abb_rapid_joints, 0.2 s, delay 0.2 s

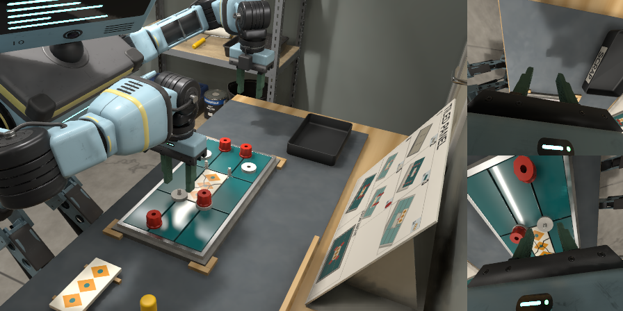R joints 141 22 -92 105 107 -90 -4, 449 -50 78, 0 0 -100, -100 7 0, 47. L joints 154 68 -100 115 -72 102 133, 433 347 121, 1 1 -100, 100 -8 1, 47. Torso joints 326. Base. Camera 873 -708 666, -34 76 -55, 90 44 4
T_ROB_R: MoveAbsJ [140.6,22.3,-92.4,105.2,107.4,-90.0,-3.5], vmax, fine, tool0;
T_ROB_R: g_MoveTo 46.8;
T_ROB_L: MoveAbsJ [154.1,67.6,-100.3,114.7,-71.6,102.3,133.3], vmax, fine, tool0;
T_ROB_L: g_MoveTo 46.6;
Set_torso [326.0];
Set_base [0.0,0.0,0.0];

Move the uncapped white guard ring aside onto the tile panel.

T_ROB_R: MoveAbsJ [138.0,22.5,-93.8,106.6,104.5,-88.0,-2.7], vmax, fine, tool0;
